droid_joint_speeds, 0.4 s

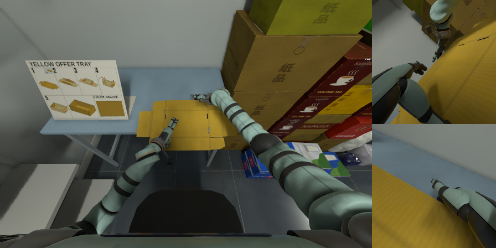R joints 53 16 -26 52 61 -53 37, 655 -60 810, -5 46 -88, 100 10 0, 0, tips 54 80 67, 19 68 88, 4 70 93. L joints 4 16 -31 115 0 -42 35, 452 68 820, 51 -20 -84, -78 31 -55, 81, tips 12 31 89, 18 -110 90, 3 -111 91. Torso joints 255. Base. Head 0 49. Camera 129 1 1371, 57 0 -82, 0 -100 0

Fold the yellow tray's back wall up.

[-0.27, 0.09, -0.02, 0.53, -0.15, -0.19, 0.33, 1.00, 0.000, 0.000, 0.000, 0.000, 0.000, 0.000, 0.000, 0.000, 0.000, 0.00, 0.00, 0.00, -0.01, 0.00, 0.00, 0.00, 0.00, 0.000, 0.000, 0.000, 0.000, 0.000, 0.000, 0.000, 0.000, 0.000, 0.000, 0.000, 0.000, 0.000, 0.00, 0.00]
